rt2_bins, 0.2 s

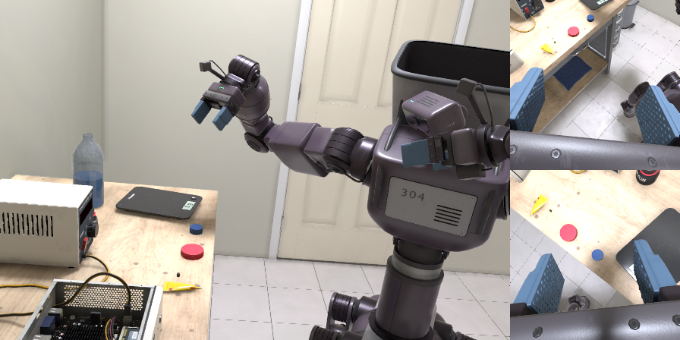R 318 -571 1200, 68 -19 -71, -30 -95 -3, 72. L 536 -15 1283, -30 -84 -45, -89 42 -19, 94. Camera 1403 36 1516, -87 -37 -34, -42 90 10

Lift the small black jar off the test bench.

0 151 103 109 133 133 128 60 131 120 105 117 140 130 0
